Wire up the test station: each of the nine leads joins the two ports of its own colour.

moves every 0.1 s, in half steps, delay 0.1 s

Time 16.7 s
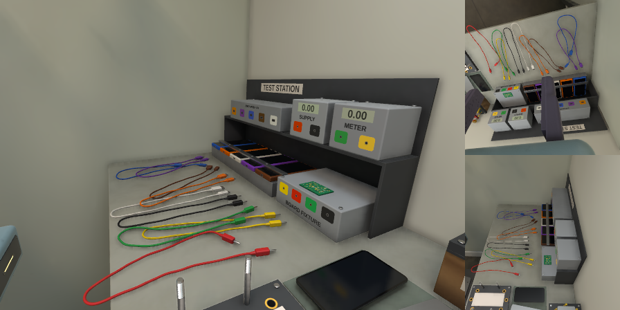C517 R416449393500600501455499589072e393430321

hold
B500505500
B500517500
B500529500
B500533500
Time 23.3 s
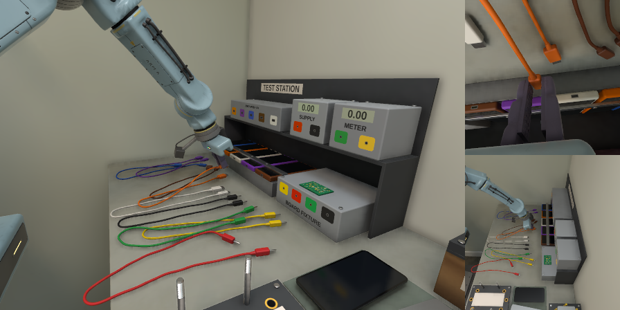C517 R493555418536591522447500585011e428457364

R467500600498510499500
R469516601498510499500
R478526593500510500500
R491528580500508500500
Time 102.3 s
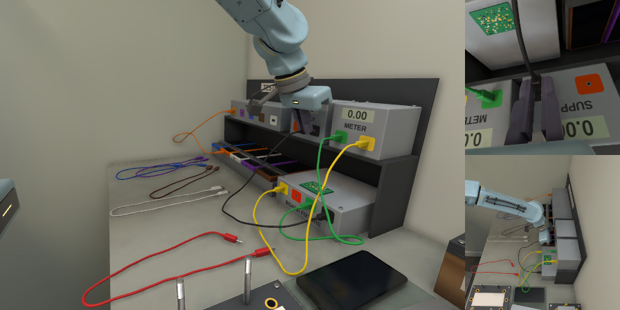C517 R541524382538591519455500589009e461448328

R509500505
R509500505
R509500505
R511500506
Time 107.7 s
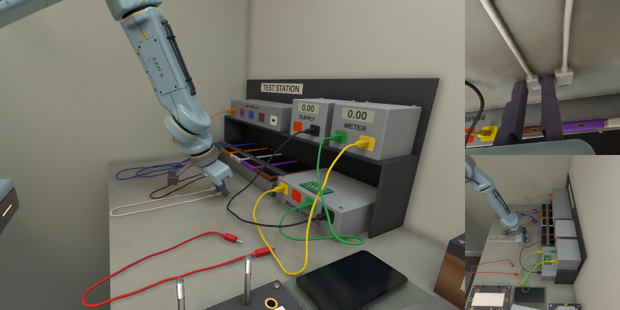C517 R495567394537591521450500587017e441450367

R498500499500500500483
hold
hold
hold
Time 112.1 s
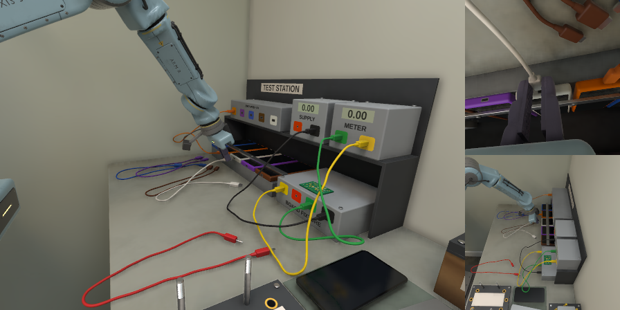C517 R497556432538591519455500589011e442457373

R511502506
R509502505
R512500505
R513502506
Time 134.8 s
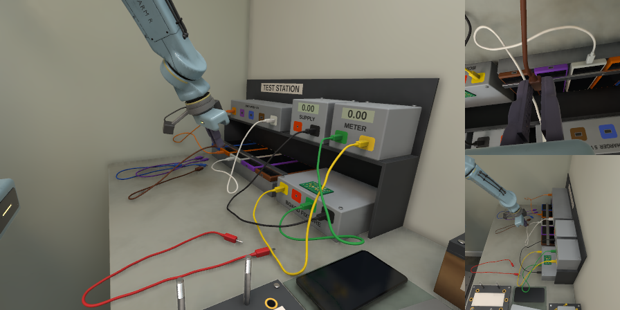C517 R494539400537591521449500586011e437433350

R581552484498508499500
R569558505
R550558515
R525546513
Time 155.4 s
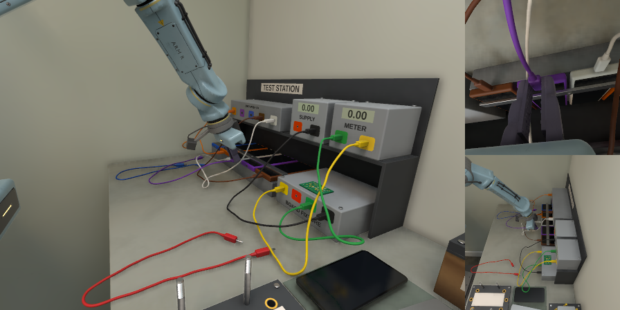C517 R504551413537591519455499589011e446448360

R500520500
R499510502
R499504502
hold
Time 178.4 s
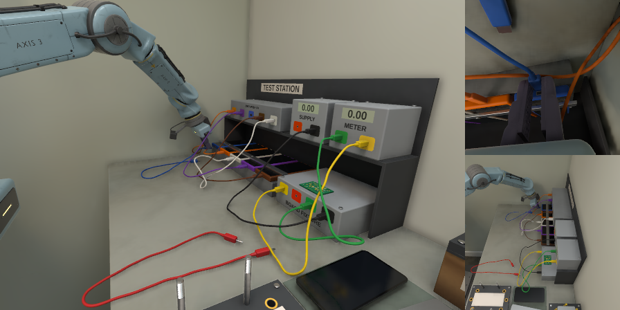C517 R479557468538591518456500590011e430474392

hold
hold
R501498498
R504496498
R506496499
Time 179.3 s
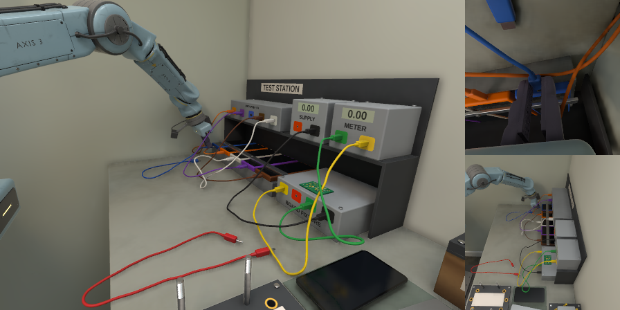C517 R480556468538591518456500590011e431474392

R512498505
R511498506
R513498506501498498500
R515498507
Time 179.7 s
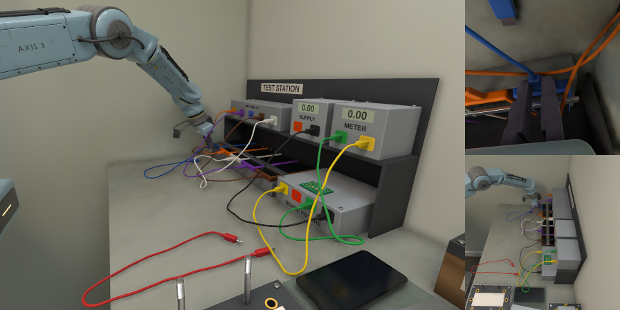C517 R481556469537591518456500590011e432476392

R515498507
hold
R516500508
hold
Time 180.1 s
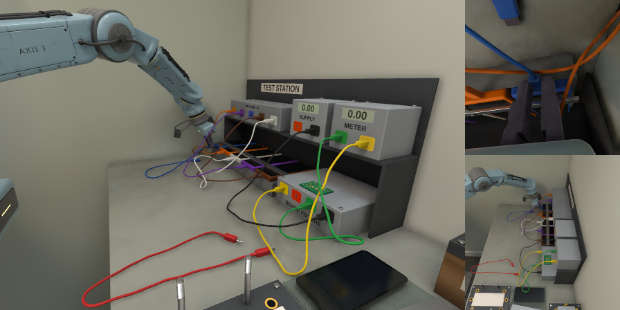C517 R482556469536591517456501590011e432478392

hold
hold
R507500504
R500500500
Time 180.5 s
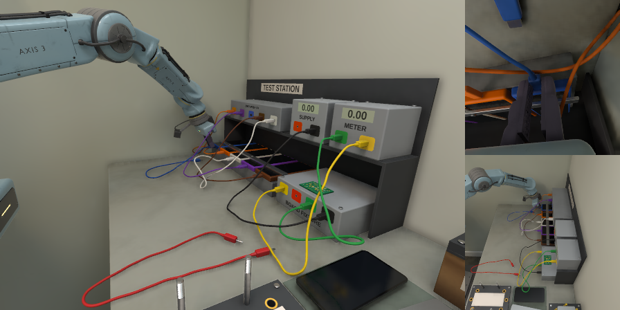C517 R482556469536592517456501590011e432478392

R498500499
hold
hold
hold
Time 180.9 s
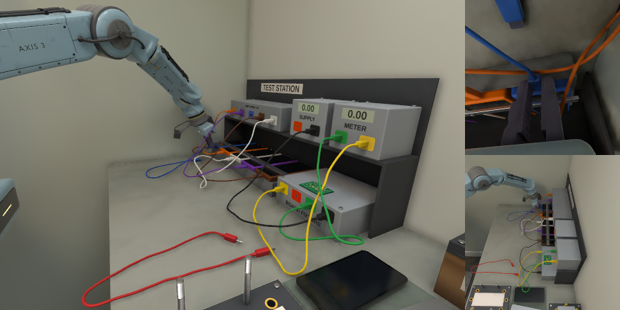C517 R482556469538591519455500589011e432476392

R498498499500502500510
R498498499500502500508
R498500499499500502500
hold
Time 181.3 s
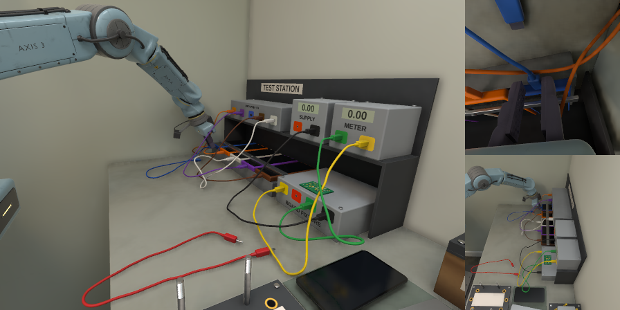C517 R482556469538591519456500590021e432476392

R500500500500500500500
R499498502
R496496502
R490480500
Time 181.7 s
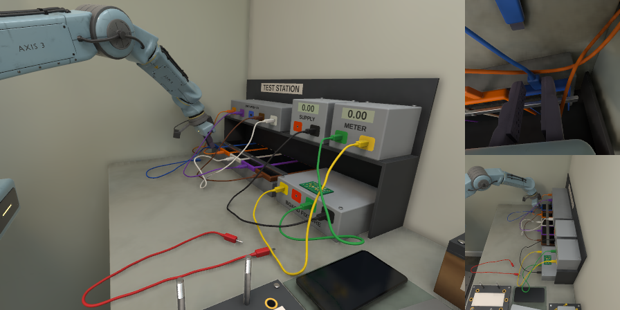C517 R481556469538591518456500590019e432476392

R478468492
R451474475
R428494461500502500500
R428520461
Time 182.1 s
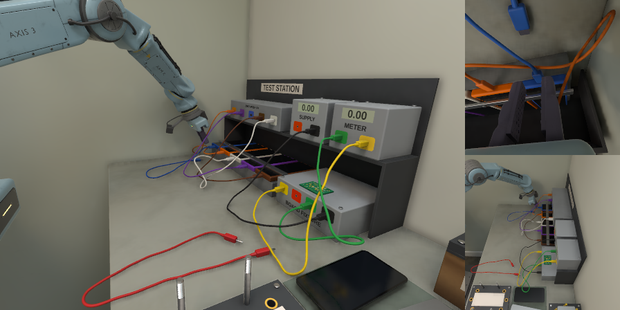C517 R474551465538591519456500590019e428468390

R446538468500502500500
R474540484e489502507
R497526497e505514507
R507518504e507516504
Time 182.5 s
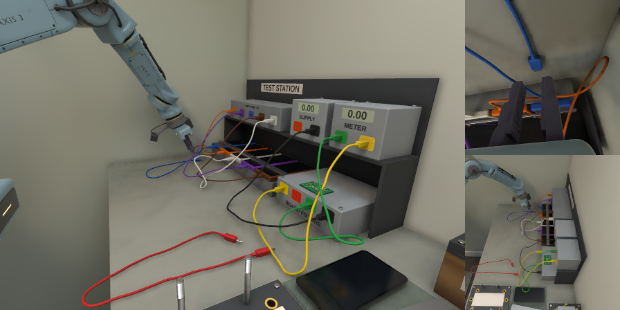C517 R464557460538591518457500590019e422462391

R503510503
hold
hold
hold
R507512504500506500503
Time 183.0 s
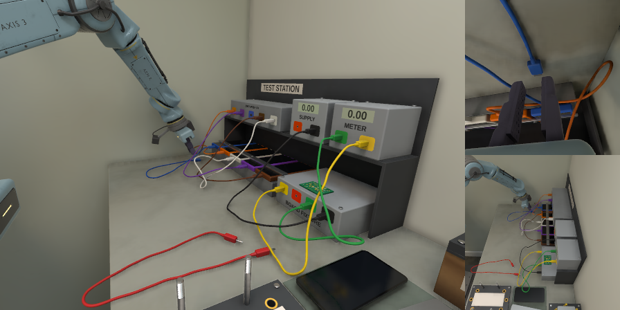C517 R465560461538591518457500590019e423464391

R514522509500510500500
R514530509500508500500
R513526506500504500500
R512522505
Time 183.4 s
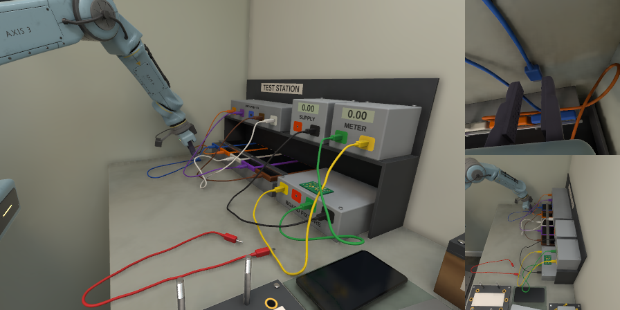C517 R467563462539591516461500592022e423468393

R509518502
R504508501
hold
hold
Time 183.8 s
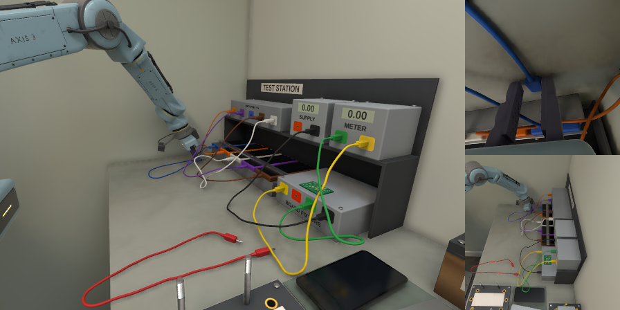C517 R469567463539591516462500592022e425472394

R500500500500500500477
hold
hold
hold
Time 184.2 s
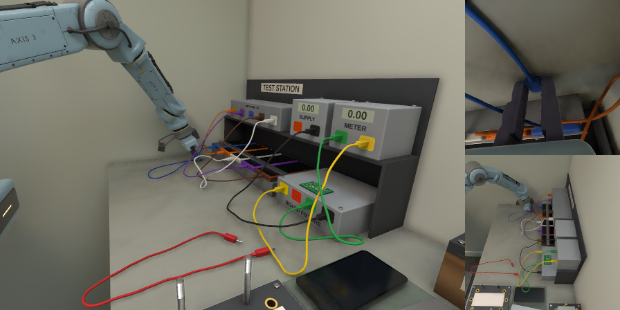C517 R469567463539591516462500592016e425472394

hold
hold
hold
hold
R490482497
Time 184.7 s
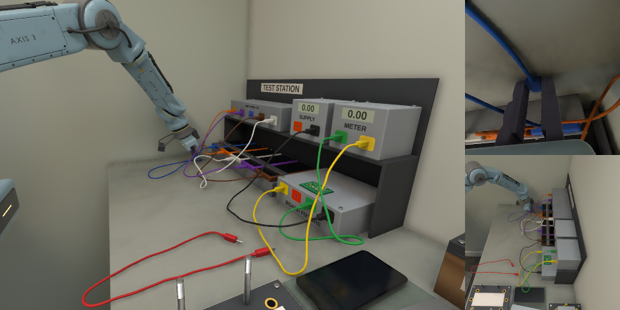C517 R469567463539591516462500592015e425472394

R482458493
R475428490
R473410488498498499500
R476400491498496499500
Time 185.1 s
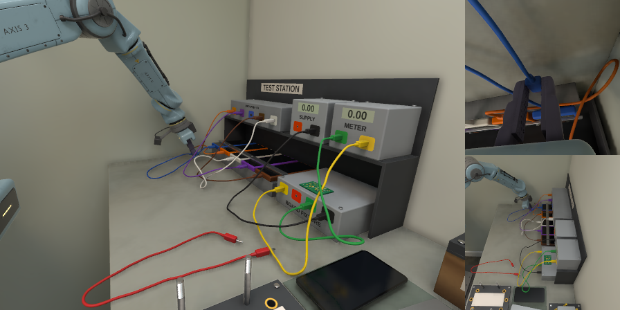C517 R467561462539591516462500592015e422464392

R484396494
R499396492500496500500
R516402487498496499500
R547426477498496499500e527468460
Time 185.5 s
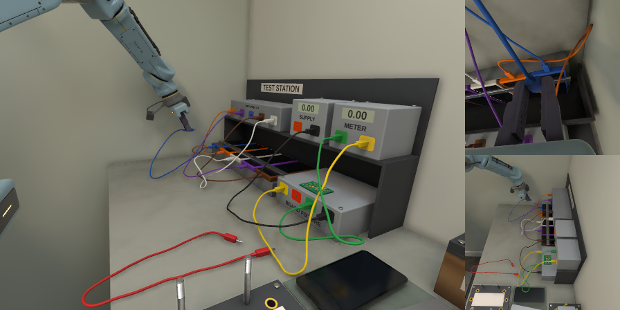C517 R463536459539590517459500591015e418450384

R576456467
R597480461500496500500
R597492461
R601498459500498500500
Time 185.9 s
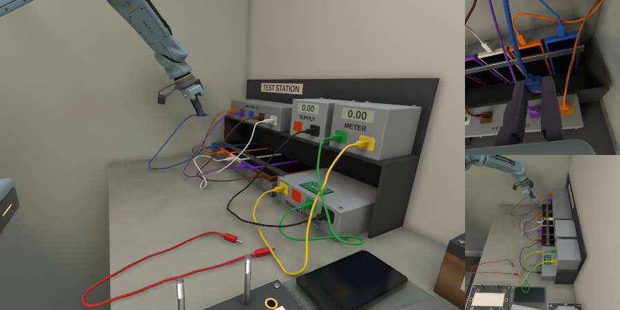C517 R477525453539590517457501590015e426446376

R600500460
R594500468500498500500
R583498478
R560500493
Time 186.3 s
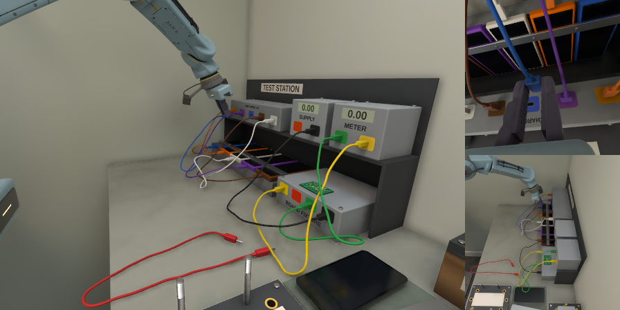C517 R498524445539590518456502590015e438450371

R536500504
R516500508
R509500505
hold
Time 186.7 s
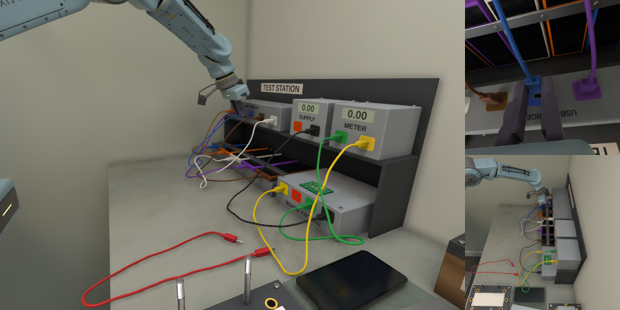C517 R508524444539590518455502589015e443456371

hold
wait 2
R504498498
R505496497
R507498498
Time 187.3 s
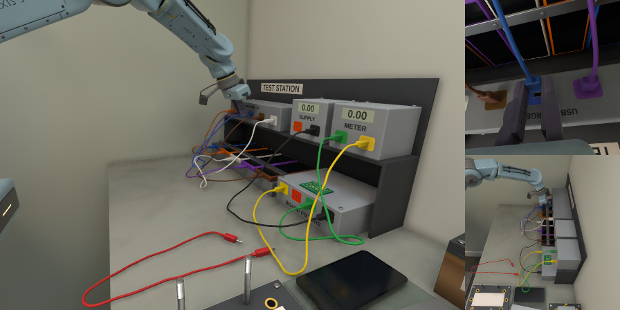C517 R509524444539590518455502589015e443456371

R506498499
R507500501
R509500502
R509500505
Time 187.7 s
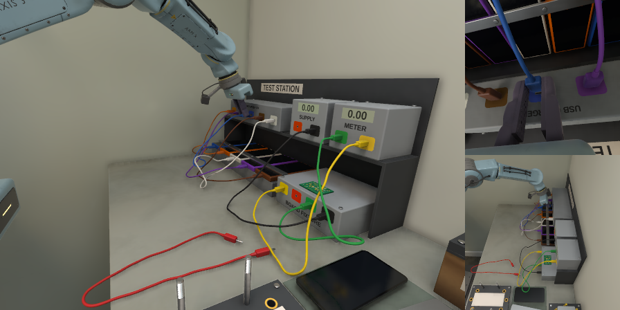C517 R510524444539590518455502589015e444457371

R509502505
R511502506
R512502505
R512502505
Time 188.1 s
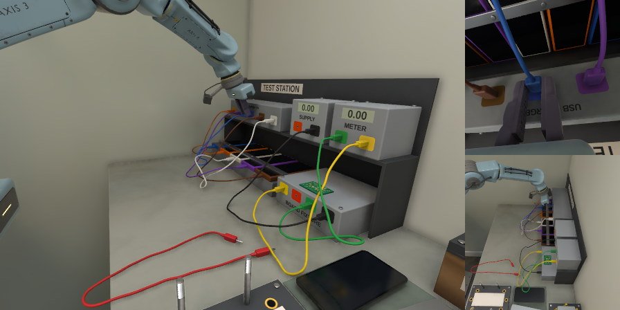C517 R512524445539590518456502590015e445459372

R512502505
R515502507
R516502508
hold
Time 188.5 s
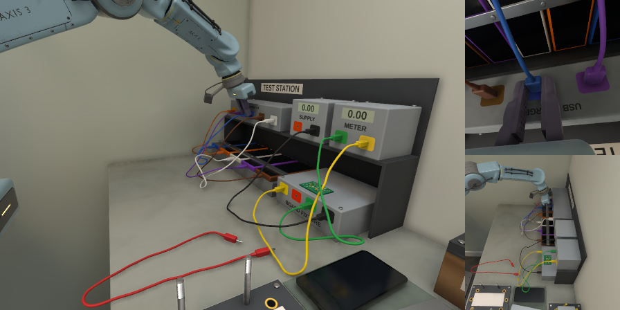C517 R512524445538591517456502590015e445461373

hold
R507502504
R500502500
R498502499
